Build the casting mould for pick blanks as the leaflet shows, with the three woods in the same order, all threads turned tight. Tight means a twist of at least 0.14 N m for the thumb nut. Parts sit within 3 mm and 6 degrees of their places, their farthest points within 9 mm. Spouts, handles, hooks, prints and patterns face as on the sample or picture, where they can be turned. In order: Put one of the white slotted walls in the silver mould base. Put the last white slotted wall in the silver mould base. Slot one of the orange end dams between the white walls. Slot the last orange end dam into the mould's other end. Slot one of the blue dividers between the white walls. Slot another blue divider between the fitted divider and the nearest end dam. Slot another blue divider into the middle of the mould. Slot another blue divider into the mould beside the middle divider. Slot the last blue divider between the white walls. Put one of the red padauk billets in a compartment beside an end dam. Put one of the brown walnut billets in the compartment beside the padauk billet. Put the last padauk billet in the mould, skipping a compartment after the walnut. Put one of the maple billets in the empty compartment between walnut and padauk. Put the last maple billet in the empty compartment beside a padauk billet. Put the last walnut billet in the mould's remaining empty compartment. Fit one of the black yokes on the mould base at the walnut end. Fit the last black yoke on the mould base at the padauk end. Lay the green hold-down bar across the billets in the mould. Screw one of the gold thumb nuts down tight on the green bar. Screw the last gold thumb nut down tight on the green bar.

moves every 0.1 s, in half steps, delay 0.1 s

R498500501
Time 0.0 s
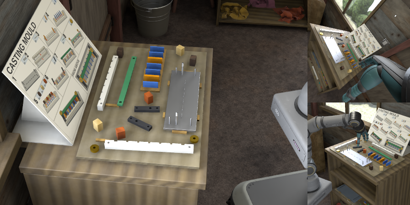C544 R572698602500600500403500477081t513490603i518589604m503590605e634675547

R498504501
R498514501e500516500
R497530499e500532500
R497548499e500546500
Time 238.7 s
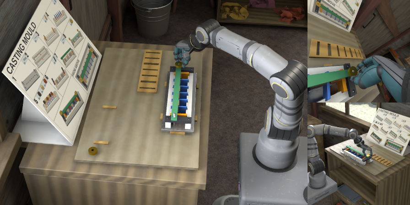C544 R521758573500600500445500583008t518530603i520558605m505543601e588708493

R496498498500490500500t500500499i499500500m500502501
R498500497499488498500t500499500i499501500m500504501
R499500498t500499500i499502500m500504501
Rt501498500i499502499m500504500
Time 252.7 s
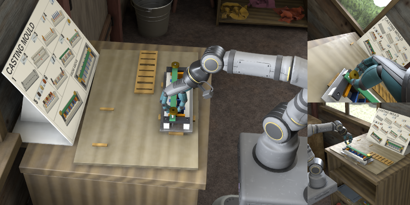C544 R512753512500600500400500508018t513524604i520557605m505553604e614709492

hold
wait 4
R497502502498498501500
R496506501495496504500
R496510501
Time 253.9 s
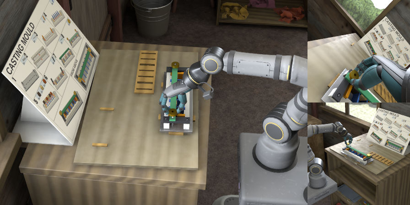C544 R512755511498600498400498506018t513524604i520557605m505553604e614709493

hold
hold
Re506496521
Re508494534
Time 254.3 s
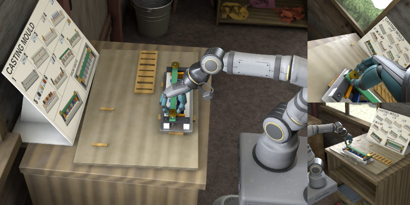C544 R512755511498600498400498506018t512524604i520556605m505553605e614709493

Re510492540
R498502501e505492534
R498508501503498498500e501494524
R498510501504516495500e500500503
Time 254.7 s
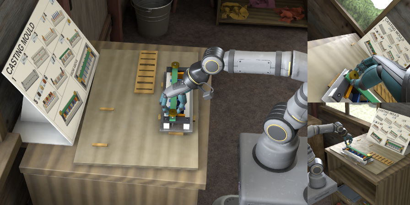C544 R512755511498600498400498506018t512524604i520556605m505553605e616708499

R498508501502556496500e495508464
R500504500502598499500e486514438
R498504501502622499500e470510437
R497502502501614502500
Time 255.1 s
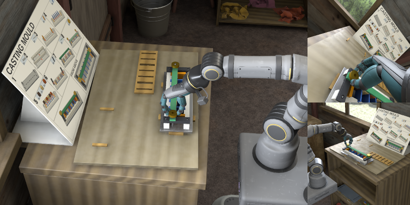C544 R512756511500600500406500533018t512523604i521556605m505553605e615708495

R497502502501574502500
hold
Rt504514496i499494498
hold
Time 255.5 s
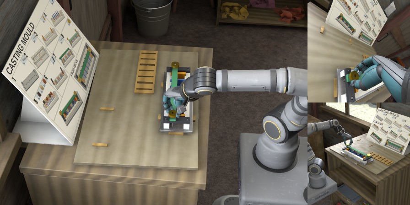C544 R512756511500600501434499575018t510522605i520554605m505552605e609710489

hold
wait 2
Rt505514496
hold
hold
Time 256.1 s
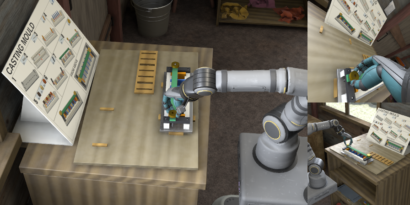C544 R512756511500600501435499576018t511522604i520554605m505552605e609710489

R497500502t502507498i499497499m500499499
Rt499500500i500499500m500501500
Rt499499500i500501500
Rt500499500i500502500m500502500
R500500503t500499500i500503500m500503500
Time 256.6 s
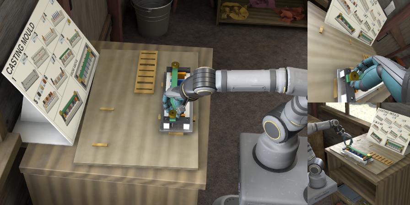C544 R512756511500600501435499576021t510520604i520555605m505553605e609709489

R498500504t501498500i500503500m500503500
R494498505t501492500i500509501m500510501
R485498506t502492500m500510501
R468500501500490500500t501495500i500506500
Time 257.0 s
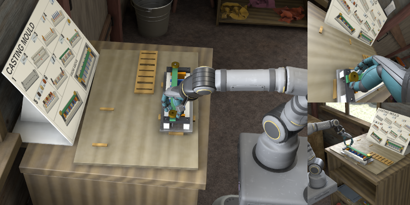C544 R511756512500600501434500575033t511515605i520562606m505560605e609709489

R455500496500480500500t501499500m500504500
R449500506498474501500
R455502524498472501500t502504500
R473502538500472500500t501505500
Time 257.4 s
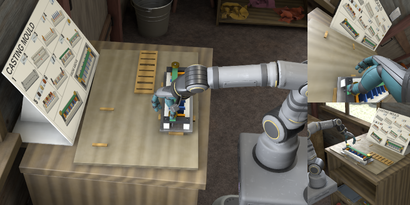C544 R504756512500600500426500568044t513509605i521565605m505566605e604707493

R497502542500472500500t499505500
R521500534500472500500t497504499
R537500520500470500500t496501499
R542500493500470500500t496499500
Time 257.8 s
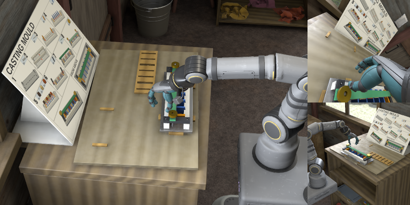C544 R504756518500600500416500554036t515517604i521565605m505566605e604706497

R536500471500472500500t497497500
R518500454500472500500t499496501
R496500448499472498500t501495501
R472502456499472498500t503497501
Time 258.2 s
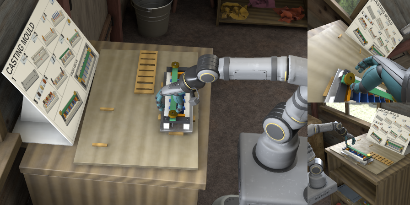C544 R509756513500600501407500538039t508514604i521565605m505566605e612708496

R456502471500472500500t505500500
R449502496500472500500
R456502518500472500500t503505500
R475500536500472500500
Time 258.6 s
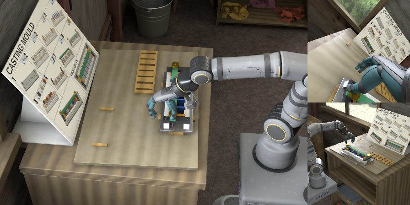C544 R502756508500600501402500521043t514510605i521565605m505566605e608706501

R497500542500472500500t498504500
R521500534498472501500t496502499
R537502520498472501500t495499500
R545502496500472500500t496496500
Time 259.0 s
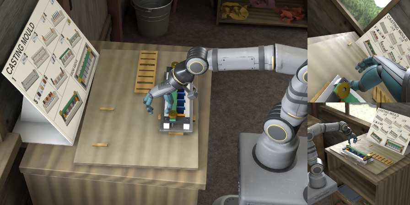C544 R502756514500600500400500504034t514519604i521565605m505566605e605705505

R542502473500470500500t498493501
R525500456499472498500t500493500
R503500448499472498500t503495500
R478500454499472498500t504499500
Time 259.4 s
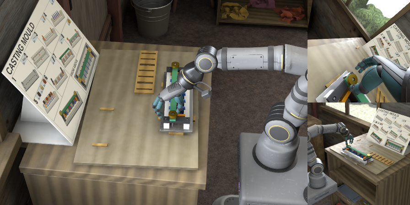C544 R509756510500600500401500486043t508510604i521565605m505566605e611706504

R462502469500472500500t505502500
R455500494500472500500t503504500
R459500516500472500500t501506500
R478500534500472500500
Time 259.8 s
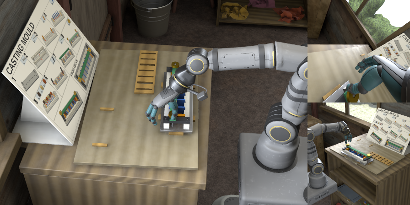C544 R503756504500600500405500469043t517510604i521565605m505566605e606704508

R498500544500472500500t495504500
R523502538500472500500
R542502526500472500500t495497501
R550502500500472500500t497495501
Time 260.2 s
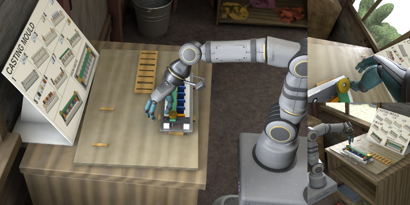C544 R503757511500600500412500453034t512519604i521565605m505566605e601704511

R548500477500472500500t500494501
R531500454499470498500t502495500
R509500446499472498500t504498500
R481500452499472498500t504501500
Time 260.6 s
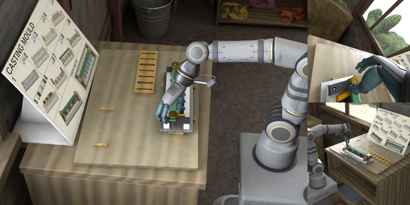C544 R511757506500600500422500438043t510510605i521565605m505566605e606704510

R462500466500472500500t503503500
R455502494500472500500t501504500
R458502517500472500500t500503500
R476502538500472500500t498503500
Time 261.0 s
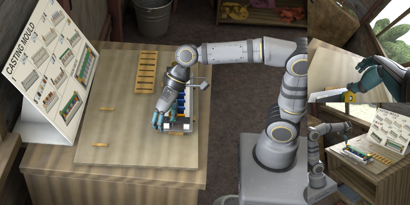C544 R505757501500600500433501425041t515512605i521565605m505566605e598704512

R499502548500472500500t497501500
R525500544498472501500t497499500
R546500528498472501500t498497500
R555500504500472500500t500496500
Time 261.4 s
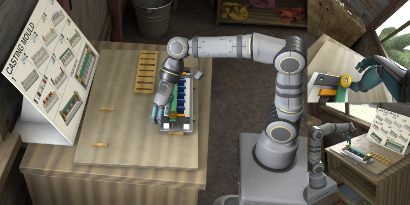C544 R505757508500600500447500415037t511516604i521565605m505566605e592704515

R555500486499474498500t502496500
R528502497500482497500
R502504519t503500500
R488504527t501501500
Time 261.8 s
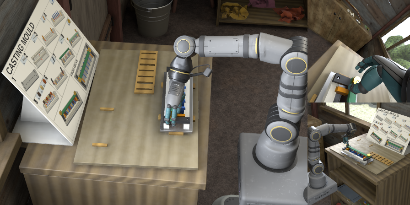C544 R513757508500600500460500408041t512512604i521565605m505566605e596704513

R490502517500500500500
Rt500501500
Rt500501500
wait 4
R499500498
hold
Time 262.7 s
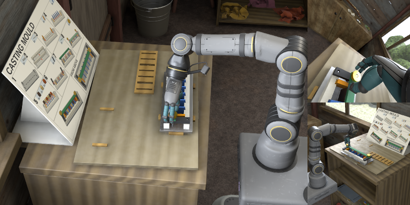C544 R512758511500600500460500408040t513513604i521565605m505566605e594704514

hold
R498500501
hold
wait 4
R498500501498494501500t500506500i499494500m500494500
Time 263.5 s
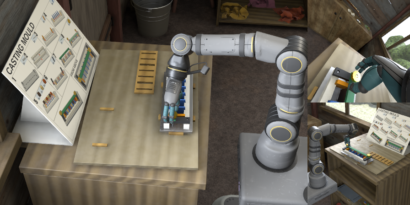C544 R511758510500600500460500408040t513513604i521565605m505566605e594704514

R498498501498488501500t500511500i499489500m500489500
Rt500512500i500488500m500488500
Rt500511500i500495500m500495500
Rt500499500i500499500m500497500
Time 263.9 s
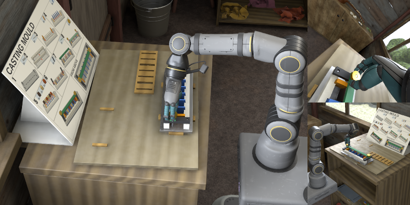C544 R511757510500600500465500406022t513521605i520556606m505556606e592704515

R500500503500506500500t500507498i499496499m500496498
R498500501500544500500t501515495i499491497m500492496
R498500501500586500500t502519494i499490497m500491496
R500500500500618500500t502514496i499492498m500494498
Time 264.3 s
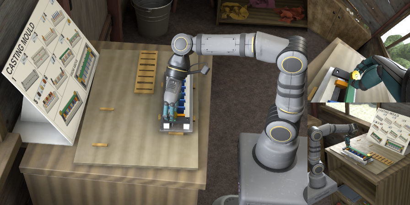C544 R511758510500600500452500412019t512523604i520555605m505554605e594704514

R500498500500628500500t502515496e594512445
R500498500500630500500t503517495i498491498m499493498
R500498500500622500500t504519494i498490497m499492497
R498498501500586503500t504520493i498489496m499491496
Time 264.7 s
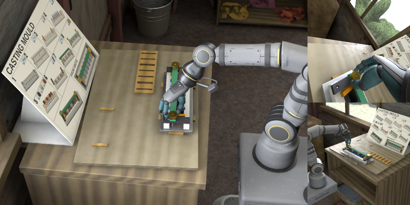C544 R511758511501600500404501471019t511523604i520555606m505554605e610705506

hold
hold
R498498501500502500500t504517495i499491498m500494498
Rt504513496i499493498m501496498
